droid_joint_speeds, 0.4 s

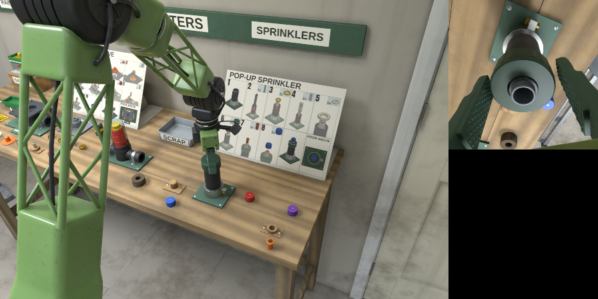R joints -6 22 117 0 41 -123, 696 67 128, 0 0 -100, -78 -62 0, 68. Torso joints 547. Base. Camera 23 -413 799, 67 43 -60, 50 -86 -6

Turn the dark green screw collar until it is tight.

[0.00, 0.00, 0.00, -0.01, 0.01, -1.56, 0.35, 0.000, 0.000, 0.000, 0.000]
